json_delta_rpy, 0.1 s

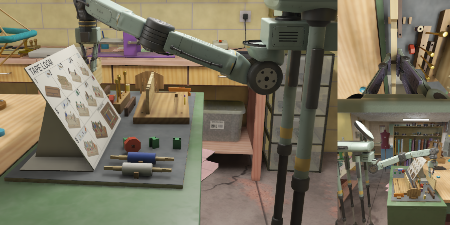R 847 -176 1022, -1 0 -100, -100 0 1, 11. Base. Camera 399 1306 1306, 9 -95 -29, -100 -10 0

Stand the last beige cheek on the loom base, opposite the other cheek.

{"arm": {"position": {"x": -12.6, "y": 1.4, "z": 17.4}, "grip": 0.00}}
